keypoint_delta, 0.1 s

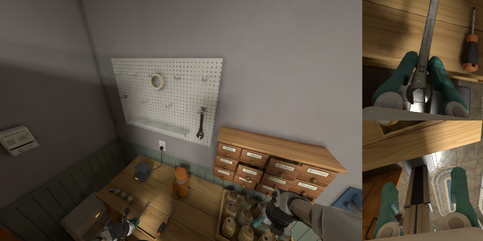R 352 614 234, 0 100 0, 90 0 -43, 72. L -283 908 386, 34 68 65, 89 0 -46, 14. Camera 1017, 0 46 89, 100 0 0

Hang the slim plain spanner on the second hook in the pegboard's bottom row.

R500498499500499500500499500 L500497500488500506512500494
